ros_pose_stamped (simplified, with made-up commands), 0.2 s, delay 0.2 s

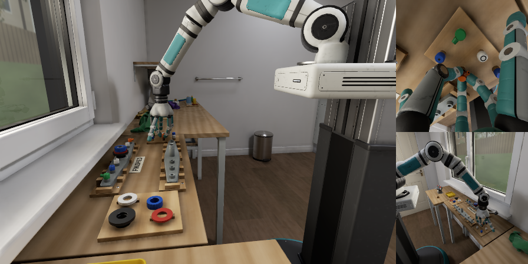R 627 -206 38, 0 0 -100, -100 -3 0, 10, tips 0 -10 146, 101 -33 139, 8 11 146, -9 12 147, -105 -34 136. Base. Camera 381 732 300, 8 -96 -25, -100 -9 0
pose: {position: {x: 0.6272, y: -0.2056, z: 0.0381}, orientation: {x: 0.718, y: -0.696, z: 0.000, w: 0.003}}
gripper: {position: 0.0096}
thumb: {thumb_x: 0.0000, thumb_y: -0.0103, thumb_z: 0.1458}
index: {index_x: 0.1007, index_y: -0.0327, index_z: 0.1394}
middle: {middle_x: 0.0080, middle_y: 0.0109, middle_z: 0.1462}
ring: {ring_x: -0.0086, ring_y: 0.0117, ring_z: 0.1467}
little: {little_x: -0.1047, little_y: -0.0344, little_z: 0.1359}
base: {forward: 0.0000, left: 0.0000, turn_left: 0.000}

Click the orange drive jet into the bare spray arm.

pose: {position: {x: 0.6245, y: -0.2017, z: 0.0589}, orientation: {x: 0.839, y: -0.544, z: 0.000, w: 0.003}}
gripper: {position: 0.0220}
thumb: {thumb_x: 0.0000, thumb_y: 0.0216, thumb_z: 0.1188}
index: {index_x: 0.0951, index_y: -0.0314, index_z: 0.1426}
middle: {middle_x: -0.0110, middle_y: -0.0142, middle_z: 0.1222}
ring: {ring_x: 0.0114, ring_y: -0.0153, ring_z: 0.1217}
little: {little_x: -0.0964, little_y: -0.0313, little_z: 0.1426}
base: {forward: -0.0001, left: 0.0002, turn_left: 0.000}
